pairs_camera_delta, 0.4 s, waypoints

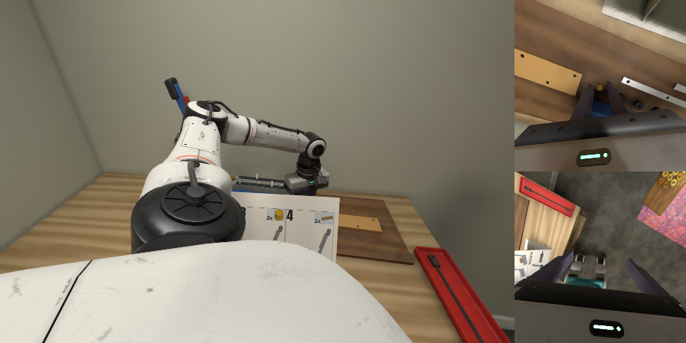R 372 139 -24, 0 85 53, 18 52 -83, 128. L 149 147 763, 0 85 53, -94 18 -28, 32. Base. Head 80 32. Camera 565, 0 -85 -53

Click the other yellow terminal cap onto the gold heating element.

R: position x=+0 y=+0 z=+0 | L: position x=+0 y=+8 z=+5 rotation rx=+0.0 ry=-0.2 rz=-0.2 | base forward=+0 left=+0 turn_left=+0.0
